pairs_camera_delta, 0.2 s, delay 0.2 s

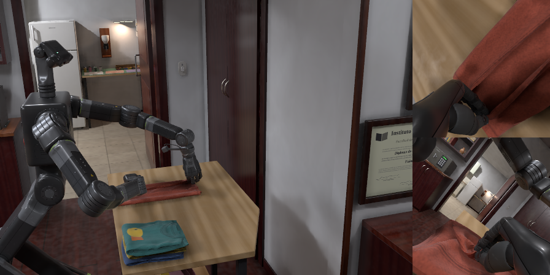R -348 243 1939, -14 64 76, -27 -76 59, 0, tips 13 42 124, 19 53 126, 3 53 125, -13 52 122, -29 54 110. L -78 206 2068, 4 64 77, -24 -74 62, 0, tips 13 -40 125, 20 -52 126, 5 -53 125, -13 -52 122, -28 -53 110. Base. Camera 834, -3 -95 -30

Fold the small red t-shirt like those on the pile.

R: position x=+0 y=+0 z=+0 grip=+28 thumb thumb_x=+3 thumb_y=-16 thumb_z=+0 index index_x=+1 index_y=+15 index_z=-1 middle middle_x=+1 middle_y=+14 middle_z=+0 ring ring_x=+0 ring_y=+15 ring_z=-1 little little_x=+1 little_y=+15 little_z=-1 | L: position x=+0 y=+0 z=+0 grip=+27 thumb thumb_x=+2 thumb_y=+13 thumb_z=-1 index index_x=+1 index_y=-15 index_z=+0 middle middle_x=-1 middle_y=-15 middle_z=+0 ring ring_x=+0 ring_y=-15 ring_z=+0 little little_x=+1 little_y=-16 little_z=-1 | base forward=+0 left=+0 turn_left=+0.0
